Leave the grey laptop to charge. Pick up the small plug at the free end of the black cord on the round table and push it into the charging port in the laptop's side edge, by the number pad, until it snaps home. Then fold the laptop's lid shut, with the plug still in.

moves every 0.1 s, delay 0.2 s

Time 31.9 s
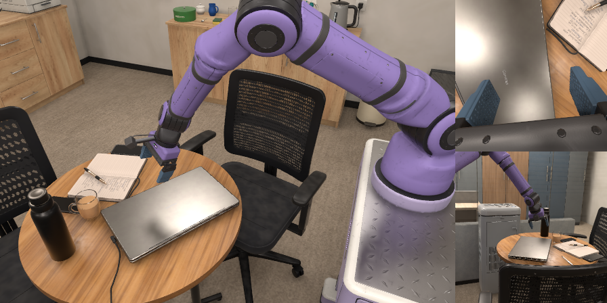C536 R442662450459591501442473576094e516540402

hold
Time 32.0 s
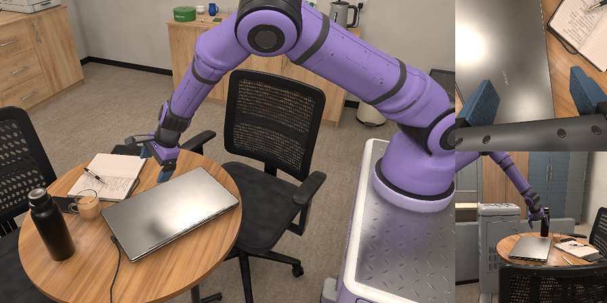C536 R442662450459591501442473576094e516540402

done
